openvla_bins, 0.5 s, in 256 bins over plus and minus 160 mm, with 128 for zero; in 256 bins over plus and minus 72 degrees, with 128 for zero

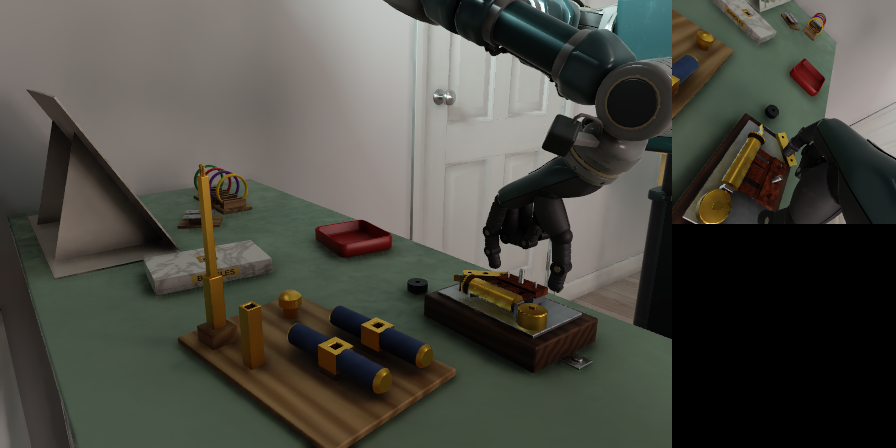R 216 51 614, 2 96 30, -56 -23 79, 45, tips 15 5 125, 15 87 126, 7 44 74, -10 40 66, -22 39 59. Base. Camera 1143, -2 -96 -29

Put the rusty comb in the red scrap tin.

128 135 130 127 128 128 51 129 135 127 129 119 127 128 128 126 128 128 127 129 128 127 128 128 128
